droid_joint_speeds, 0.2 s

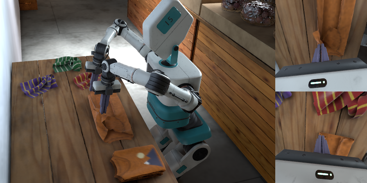R joints 128 56 -117 121 -81 78 -29, 430 -241 861, 22 0 -97, -97 0 -22, 2. L joints 132 23 -113 101 -60 76 -15, 435 69 919, 12 -2 -99, -99 -11 -12, 4. Torso joints 203. Base. Camera 729 1347 1864, -29 -79 -53, -95 31 6

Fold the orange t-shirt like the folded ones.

[0.06, 0.14, -0.02, 0.25, -0.13, -0.03, 0.14, 0.98, 0.13, 0.09, -0.01, 0.39, -0.03, -0.16, 0.52, 0.98, 0.000, 0.000, 0.000, 0.00]
